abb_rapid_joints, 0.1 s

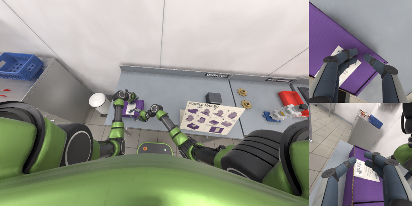R joints -36 2 79 55 -77 -20, 382 216 152, 21 94 -28, 82 -1 57, 18, tips 0 -18 145, 12 16 146, -12 17 147. L joints 10 -1 93 41 -68 103, 526 227 102, 18 0 -98, 55 -83 9, 15, tips 0 16 146, 12 -15 146, -12 -16 147. Torso joints 777. Base. Camera 96 5 962, 44 3 -90, 7 -100 0
T_ROB_R: MoveAbsJ [-36.1,2.2,79.1,55.0,-77.3,-20.4], vmax, fine, tool0;
T_ROB_R: g_MoveTo 18.1;
T_ROB_R: Set_thumb [0.0,-18.4,145.4];
T_ROB_R: Set_index [11.5,16.4,146.4];
T_ROB_R: Set_middle [-11.5,17.3,146.7];
T_ROB_L: MoveAbsJ [9.8,-1.4,93.2,40.7,-68.4,103.2], vmax, fine, tool0;
T_ROB_L: g_MoveTo 14.6;
T_ROB_L: Set_thumb [0.0,16.4,145.8];
T_ROB_L: Set_index [11.5,-14.9,146.4];
T_ROB_L: Set_middle [-11.5,-15.6,146.9];
Set_torso [776.7];
Set_base [0.0,0.0,0.0];

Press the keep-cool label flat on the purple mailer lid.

T_ROB_R: MoveAbsJ [-36.2,2.2,79.1,55.0,-77.3,-20.4], vmax, fine, tool0;
T_ROB_R: g_MoveTo 18.5;
T_ROB_R: Set_thumb [0.0,-18.1,145.4];
T_ROB_R: Set_index [11.5,16.0,146.5];
T_ROB_R: Set_middle [-11.5,17.4,146.6];
T_ROB_L: MoveAbsJ [10.7,-2.9,95.0,41.7,-70.9,100.7], vmax, fine, tool0;
T_ROB_L: g_MoveTo 14.2;
T_ROB_L: Set_thumb [0.0,16.1,145.7];
T_ROB_L: Set_index [11.5,-14.7,146.3];
T_ROB_L: Set_middle [-11.5,-15.6,147.0];
Set_base [0.0,0.1,0.0];
